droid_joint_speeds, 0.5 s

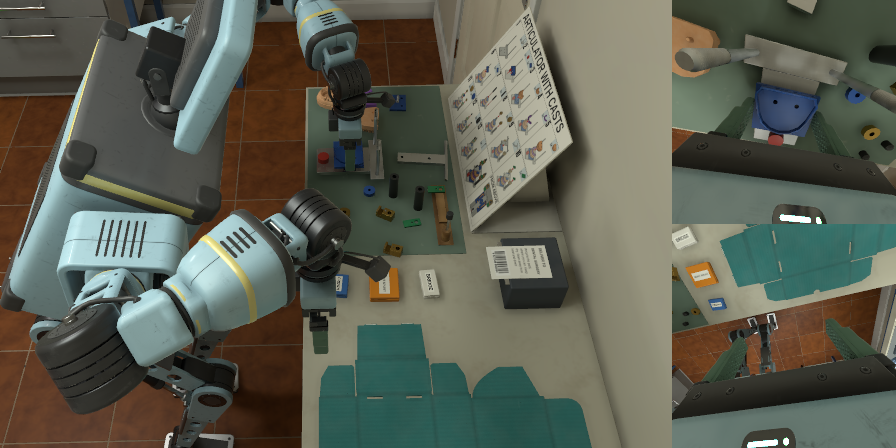R joints 26 127 29 119 132 -87 40, 375 -328 278, 0 0 -100, 0 -100 0, 110. L joints 138 53 -114 122 -88 76 -113, 439 241 39, 0 1 -100, 0 -100 -1, 79. Torso joints 340. Base. Camera 397 -911 1206, 0 63 -78, 100 -2 -1

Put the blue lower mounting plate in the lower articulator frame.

[0.00, 0.00, 0.00, 0.00, 0.00, 0.00, 0.00, 0.00, -0.01, 0.00, 0.00, 0.00, -0.01, -0.01, -0.01, 0.37, 0.000, 0.000, 0.000, 0.000]
